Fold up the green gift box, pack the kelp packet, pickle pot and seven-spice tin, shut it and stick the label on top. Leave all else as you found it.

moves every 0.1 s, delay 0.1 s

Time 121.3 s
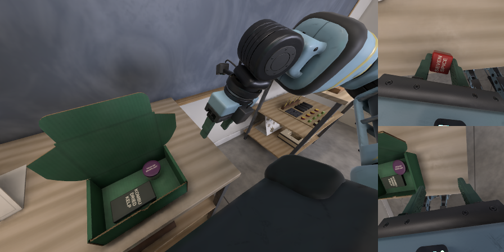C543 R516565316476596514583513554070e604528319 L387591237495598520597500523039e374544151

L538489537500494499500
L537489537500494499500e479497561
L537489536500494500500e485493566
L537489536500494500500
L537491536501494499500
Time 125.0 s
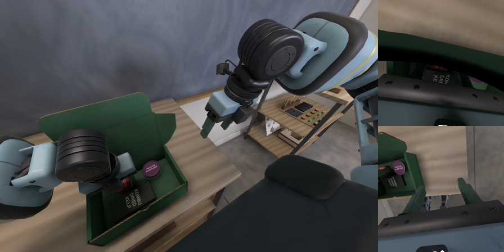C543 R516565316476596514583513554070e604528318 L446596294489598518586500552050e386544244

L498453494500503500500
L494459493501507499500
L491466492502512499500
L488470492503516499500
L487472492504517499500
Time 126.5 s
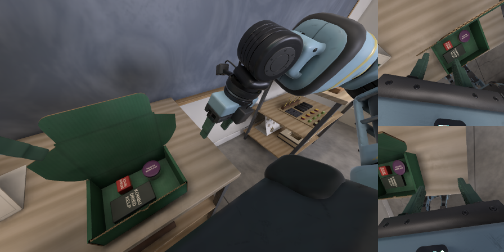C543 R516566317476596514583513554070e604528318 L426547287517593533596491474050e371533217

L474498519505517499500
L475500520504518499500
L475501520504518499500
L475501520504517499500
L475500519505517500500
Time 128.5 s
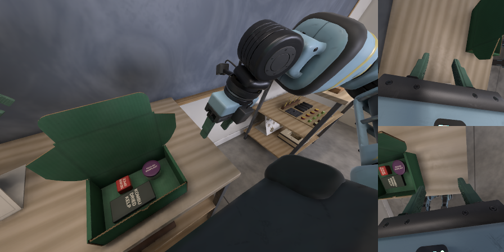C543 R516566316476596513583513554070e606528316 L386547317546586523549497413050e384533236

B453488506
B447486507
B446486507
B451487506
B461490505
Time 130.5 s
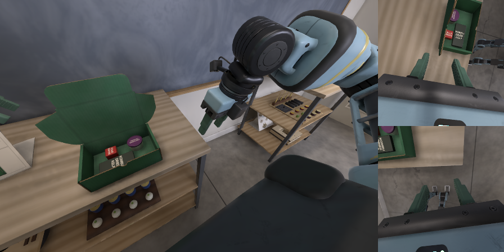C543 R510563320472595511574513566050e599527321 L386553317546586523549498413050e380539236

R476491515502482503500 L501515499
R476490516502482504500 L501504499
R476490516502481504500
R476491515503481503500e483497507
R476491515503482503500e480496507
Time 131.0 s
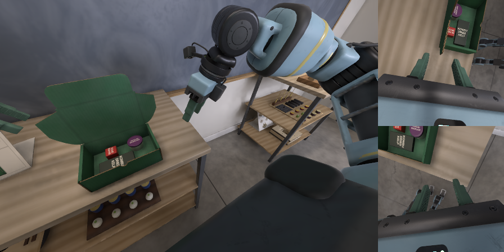C543 R497558329464593503545514588050e590527326 L386558317546586523549498413050e379542235

R476490516503482503500e479497507
R475491516502482503500 L500500500
R475491516502482503500
R476490515502482503500
R476491515503482503500
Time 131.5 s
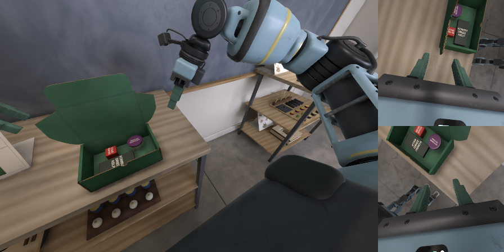C543 R484552338459591494512512599050e577526330 L386558317546586523549498413050e379542235

R476491515503482504500
R476491516502482503500
R476491516502482503500
R475491515503481503500e467496500
R475491515503481503500
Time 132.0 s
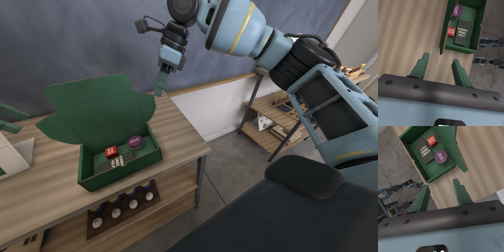C543 R471547346458589483476508597050e559526332 L386558317546586523549498413050e379542235

R475490515502483503500
R475491516502487502500
R474490518502491502500
R479491514501495501500
R490496506501498501500
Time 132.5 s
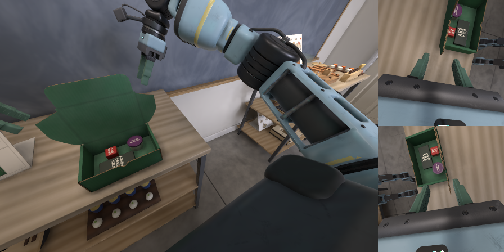C543 R457542355460588475452503588050e535523328 L386558317546586523549498413050e379542235

hold
hold
hold
hold
R499500500
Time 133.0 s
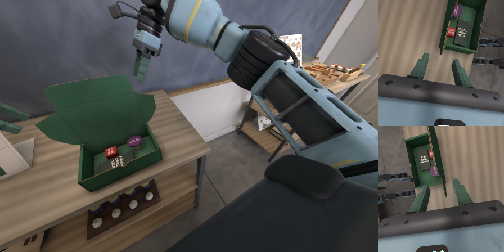C543 R456542356460588475451502587050e535523328 L386558317546586523549498413050e379542235

R499499500 L499501500
hold
L499500500
hold
hold
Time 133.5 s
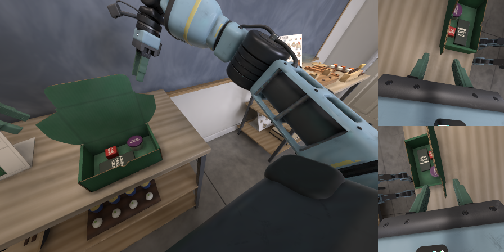C543 R455541356460588475451502587050e535522328 L386558317546586523549498413050e379542235

R485503492 L508515504
R471505484 L516529508501499500500
R464507480 L517536509
R465505480e474497488 L515532509
R466505480e473496486 L511519506e501509501
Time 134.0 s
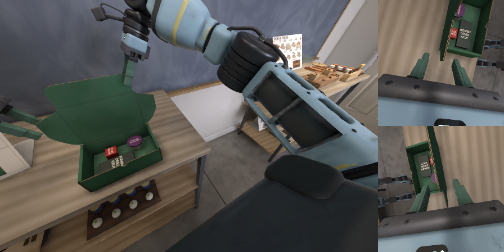C543 R443543349460588475451503587050e524522323 L392570320546586524550498413050e379551235

R469504482 Le500501500
R481502488 L500499500
R493502496
hold
R501500500500500500460 L501500500500500500460
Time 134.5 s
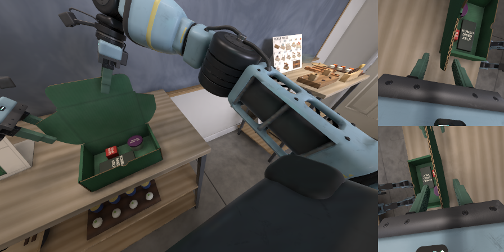C543 R433545343460588475451502587050e517522319 L394574321546586524550498413050e379551235

R501499500500500500460 L500500499500500500460
R500499500500500500460 L499500499500500500460
R500500500500500500471 L500500500500500500465
hold
R500500500
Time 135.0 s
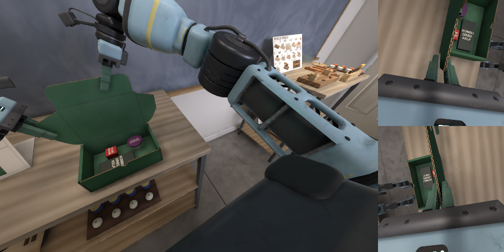C543 R433545343460588475451502587002e517522320 L394574321546586524550498413003e379551235

R500500500501500501500
R500500499506500503500 L500500501499500500500
R501500499512500507500
R502501498515500509500 L500500501499500500500
R502501498516500509500 L500500501499500499500
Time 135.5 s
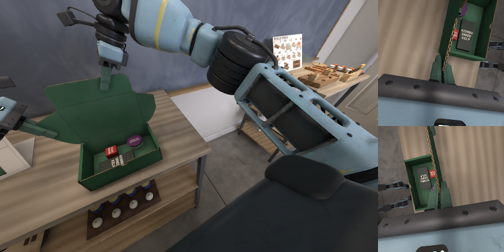C543 R433545343454588486452488587002e528522325 L394573321546586524550498413002e379551235

R501502497516499509500 L500500501498500499500
R501502498516499509500 L500500501498500499500
R501502498516499509500e524497506 L500500500498500499500
R501503498516500509500 L500500500498500499500
R501503498517500510500 L500500501497500499500
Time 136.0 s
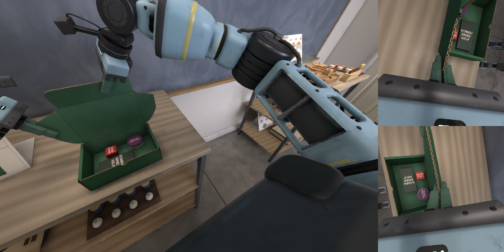C543 R434545341440579512456455578002e542522329 L393573322547586522549496413002e380550237

R501504499516500509500
R500504499516499509500 L500500500497500499500
R500505499516499509500 L500500500497500498500
R500505499516500509500 L500500501
R500505499516500509500 L500500501498500499500
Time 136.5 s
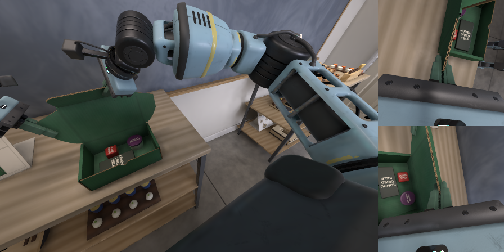C543 R434547340427560534467426559002e550524331 L393573322548585520549493413002e381550239

R500505500515499509500 L500500500498500499500
R500506500515499508500 L500500500497500499500
R499506500516500509500
R499506500516500509500e503520504 L499500501498499499500
R499506501515499508500e502520503 L500500501497500498500
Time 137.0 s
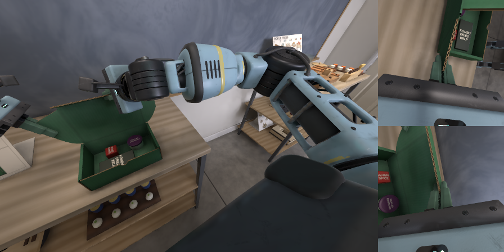C543 R435549340419530550484406530002e553533333 L393573322549585518549490413002e382549240

R499506501515499508500e502524503
R499507501515499509500e500526502 L500500500
R498507501516500509500 L500500500498499499500
R498507502516500508500 L500500501497499498500
R498507502515500508500
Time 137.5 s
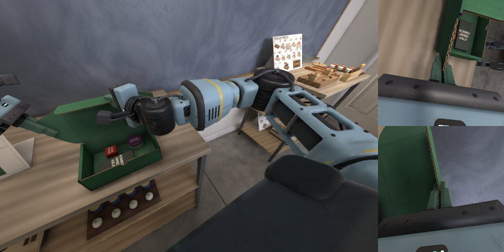C543 R434551340416502554499400503002e553547334 L393573323550585516549487414002e384548242

R498507502515500508500 L500500501498500499500
R498507503515500509500 L500500501498500499500
R497507503515499509500e498522497 L500501501497500498500
R497507503515500508500
R498506502510500505500
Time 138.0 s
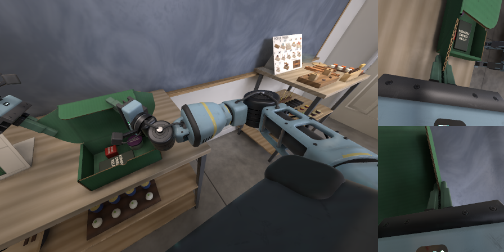C543 R434554342418472551516405473002e552561333 L392573323552585514549484414002e385547244

hold
hold
hold
hold
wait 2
R499503501500500500528
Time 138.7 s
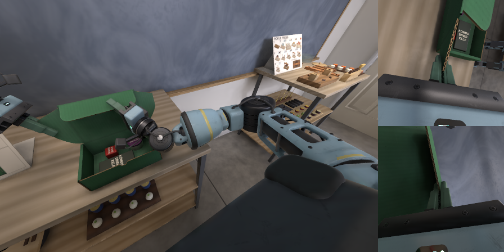C543 R433555342419467549519407467002e552562332 L392573323552585514549484414002e385547244

hold
hold
R500501502
R507503498
R524509489
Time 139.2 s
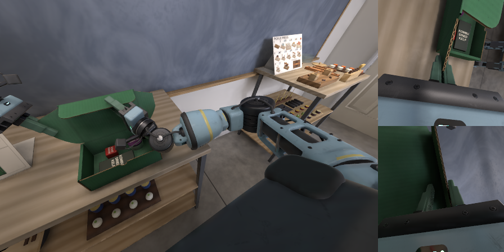C543 R434555341419467549519407467031e553563332 L393573323552585513549484414002e386547244

R535512485497500498500
R531507490491500495500e529493501
R522502497485500492500e523481503
R516498501483500491500
R516497502484500491500
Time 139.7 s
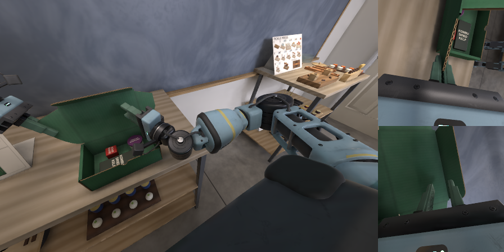C543 R448559337416485553509401486030e566558333 L393573323552584513549483414002e386547244

R517495502484499491500
R517497502483499491514
R516497502483500491500
R516496503484500491500e519470497
R516496503484499490500
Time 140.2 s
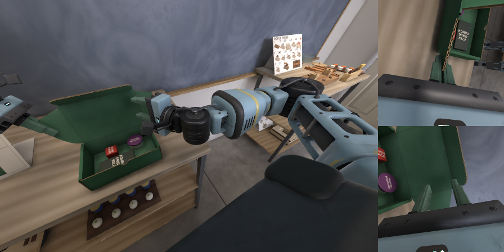C543 R457557338416515552493402517044e577544332 L393574323552584513549483414002e386547244

R516497503483499490500
R516498502483500491500
R516497503483500491500
R516497504483500490500
R515497505483499490500 L500500499500500500500
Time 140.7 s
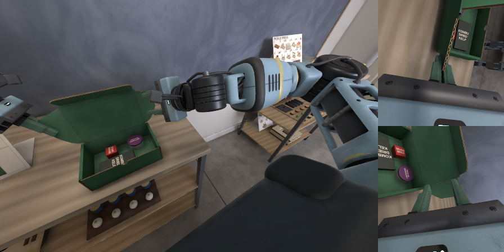C543 R466555339421544542476415546044e586531328 L393574323552584513549483414002e386547244

R513498509483499491500 L501500497503500502500
R510498512483500491500 L502499496507500504500
R506499514483500490500 L502499495508500505500
R503500515483499490500 L502500495507500505500
R502501517483499491500 L502500495507500504500
